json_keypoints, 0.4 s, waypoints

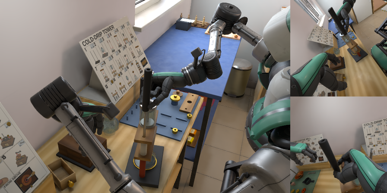R 418 107 1120, 25 75 -61, 96 -27 6, 7, tips 15 30 124, 17 60 126, 6 45 63, -10 43 56, -22 42 50. L 490 298 1100, 0 0 -100, -21 98 0, 66, tips 15 -6 124, 24 -86 125, 6 -87 126, -10 -40 66, -21 -39 60. Base. Camera 186 704 1565, 31 -78 -55, -92 -40 4
{"right": {"points": [388.4, 17.0, 1193.6, 404.7, 110.6, 1119.0, 431.0, 103.3, 1120.6], "thumb": [15.3, 30.2, 123.8], "index": [16.6, 60.0, 126.0], "middle": [6.4, 45.2, 62.6], "ring": [-9.9, 42.6, 55.8], "little": [-21.9, 42.1, 50.5]}, "left": {"points": [490.1, 297.6, 1220.1, 480.9, 339.6, 1100.2, 498.9, 256.0, 1100.0], "thumb": [15.3, -6.1, 124.4], "index": [24.0, -86.5, 125.4], "middle": [6.3, -86.9, 125.7], "ring": [-9.9, -40.1, 65.9], "little": [-21.5, -38.7, 59.7]}, "base": [0.0, 0.0, 0.000]}

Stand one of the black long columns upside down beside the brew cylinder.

{"right": {"points": [388.5, 17.4, 1194.2, 406.5, 110.4, 1119.7, 429.6, 104.0, 1121.1], "thumb": [14.7, 30.2, 123.8], "index": [16.6, 61.0, 126.0], "ring": [-10.0, 42.8, 55.8], "little": [-21.5, 42.1, 50.3]}, "left": {"points": [490.1, 297.6, 1219.8, 480.9, 339.6, 1099.9, 499.0, 256.0, 1099.7], "thumb": [15.5, -6.0, 124.4], "index": [24.0, -86.6, 125.5], "middle": [6.3, -87.0, 125.7], "ring": [-9.9, -40.2, 65.8], "little": [-21.2, -38.7, 59.9]}, "base": [0.1, 0.0, 0.000]}
